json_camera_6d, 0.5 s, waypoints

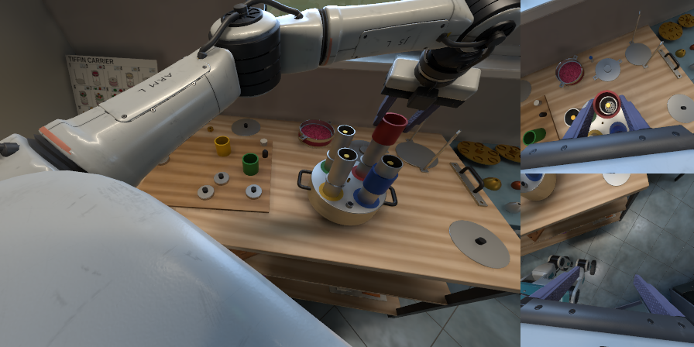R 400 258 108, 0 66 75, 81 44 -39, 128. L 332 -126 489, 20 28 94, 91 32 -28, 58. Base. Head 36 49. Camera 557, 0 -66 -75
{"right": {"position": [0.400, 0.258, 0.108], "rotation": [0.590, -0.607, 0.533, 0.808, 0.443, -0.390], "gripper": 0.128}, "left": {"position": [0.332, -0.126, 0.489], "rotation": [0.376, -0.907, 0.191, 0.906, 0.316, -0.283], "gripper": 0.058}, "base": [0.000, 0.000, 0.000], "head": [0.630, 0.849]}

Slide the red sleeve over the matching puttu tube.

{"right": {"position": [0.400, 0.258, 0.109], "rotation": [0.590, -0.606, 0.534, 0.808, 0.443, -0.390], "gripper": 0.128}, "left": {"position": [0.332, -0.079, 0.545], "rotation": [0.377, -0.906, 0.194, 0.906, 0.317, -0.281], "gripper": 0.048}, "base": [0.000, 0.000, 0.000], "head": [0.629, 0.849]}
